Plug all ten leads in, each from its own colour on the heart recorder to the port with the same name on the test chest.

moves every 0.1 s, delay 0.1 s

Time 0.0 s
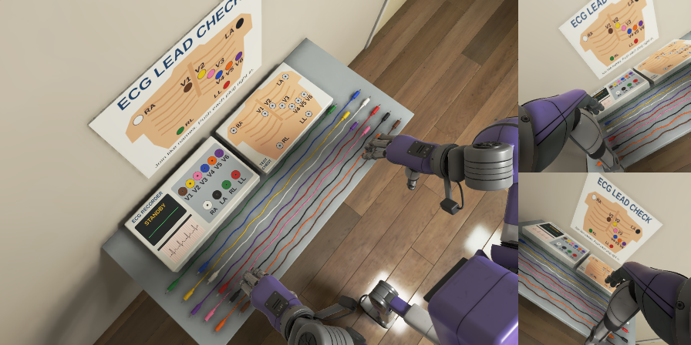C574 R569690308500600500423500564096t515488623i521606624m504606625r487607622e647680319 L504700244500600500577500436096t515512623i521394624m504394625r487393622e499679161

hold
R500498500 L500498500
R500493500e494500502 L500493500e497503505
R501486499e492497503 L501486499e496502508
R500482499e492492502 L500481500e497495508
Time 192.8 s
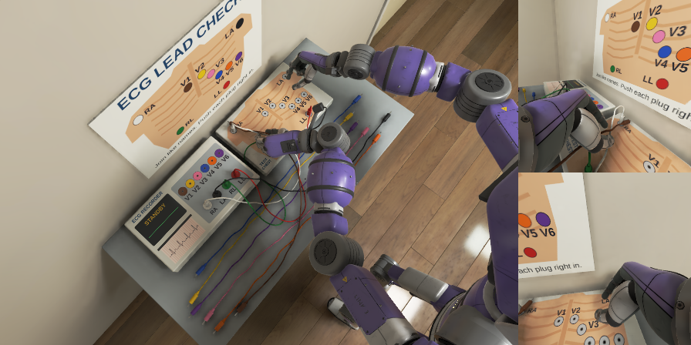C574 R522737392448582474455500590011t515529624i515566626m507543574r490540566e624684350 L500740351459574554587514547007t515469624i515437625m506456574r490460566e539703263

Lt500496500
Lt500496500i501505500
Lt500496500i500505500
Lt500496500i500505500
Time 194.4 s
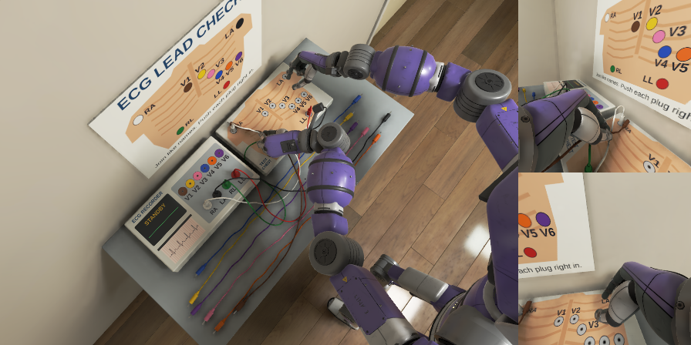C574 R522737392448582474455500590011t515529624i515566626m507543574r490540566e624684350 L500740351459574554587514547000t515461625i516447626m506456571r490460563e539703263

Lm500500497
Lm500500497r500500497
Lm500500497
L501499501501501500500m500500497r500499497
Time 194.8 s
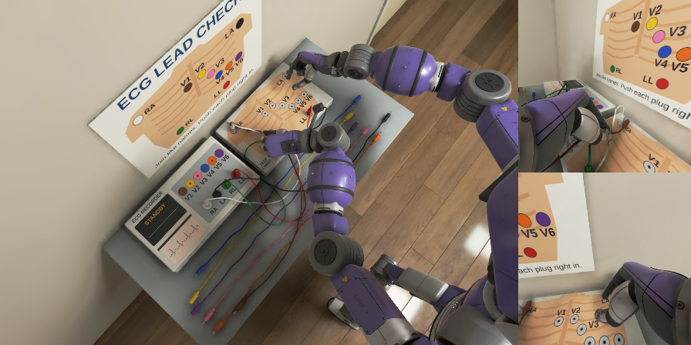C574 R522737392448582474455500590011t515529624i515566626m507543574r490540566e624684350 L500740351459574554587514547000t515461625i516447626m506456567r490460559e539703263

L503497501501503499500m500500497e492499497
L505496502501505499500m500499498r500499498e486497494
L506494504502508499500m500499498r500499499e484497493
L507493505502510499500r500499499e483496492
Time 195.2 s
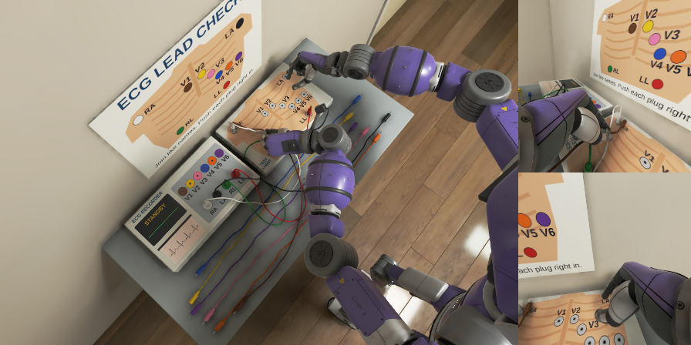C574 R522737392449582474455500590011t515529624i515566626m507543574r490540566e624685350 L502739352463573557590513542000t515461625i516447626m506455563r490459557e536703261

L507492505502510498500r500499499e482493492
L505491505502511498500r500499499e479492491
L503489505502513498500e477490488
L500486505502516497500e476491485
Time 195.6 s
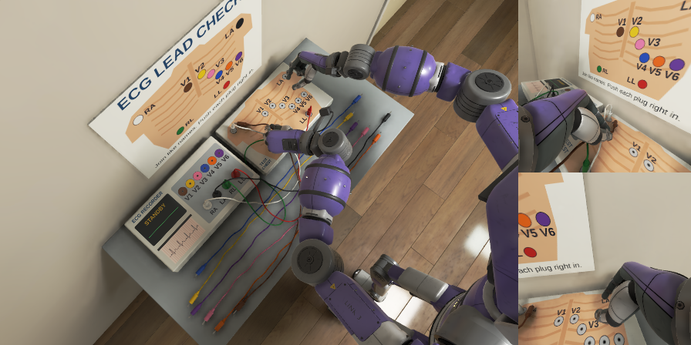C574 R522737392449582474455500590011t515529624i515566626m507543574r490540566e624685350 L505735354474572565596510527000t515460625i516448626m506455562r490457556e528700258

L498484506503517497500e476492482
L496484506504518497500
L495484506503518497500
L492484507503518497500
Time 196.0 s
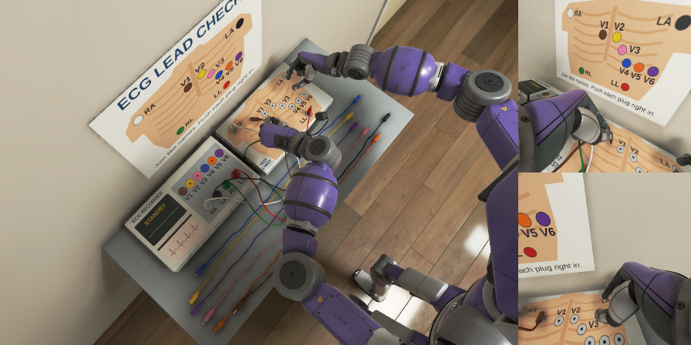C574 R522737392448582474455500590011t515529624i515566626m507543574r490540566e624685350 L505728357495569572600505502000t515460625i516448626m506455562r490457555e518697251

L490486508504518497500
L487488509504517497500
L485490510503517498500e489486493
L485491510503517498500e490484496
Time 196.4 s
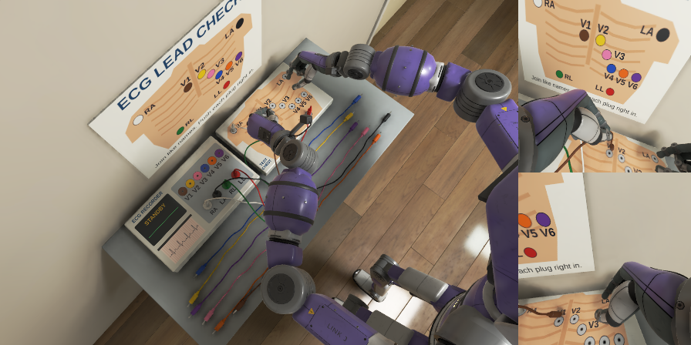C574 R522737392448582474455500590011t515529624i515566626m507543574r490540566e624685350 L501722361517566574597501476000t515460625i516447626m506455562r490457555e512693245

L487491509503515497500e493485499
L489493506502511498500e496488501
R500499500 L492494504502507499500e498491501
Le500495501
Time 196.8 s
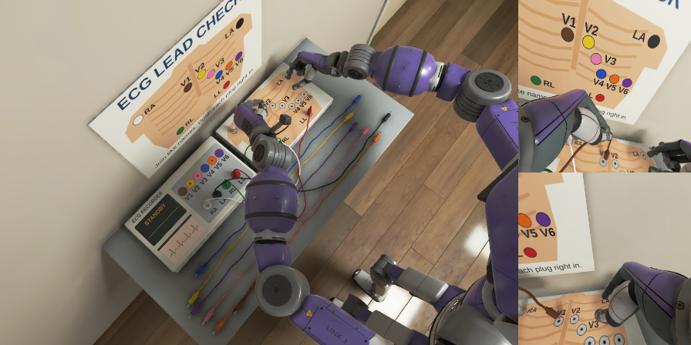C574 R522737392448582474455500590011t515529624i515566626m507543574r490540566e624685350 L497718364534562571590500457000t515460625i516447626m506455562r490457555e508687245

L499499500
hold
hold
hold
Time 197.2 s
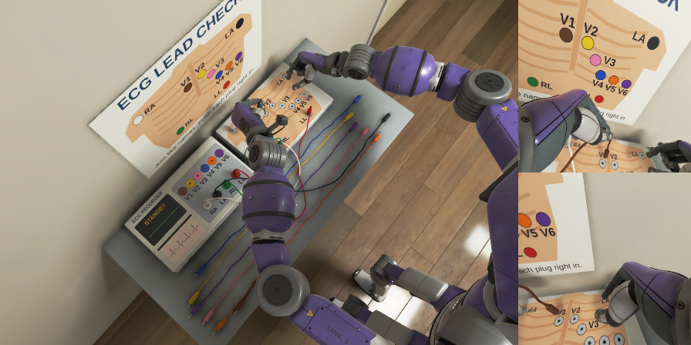C574 R522737392449582474455500590011t515529624i515566626m507543574r490540566e624684350 L496718365535562571590500456000t515460625i516447626m506455562r490457555e508686245

hold
hold
hold
hold
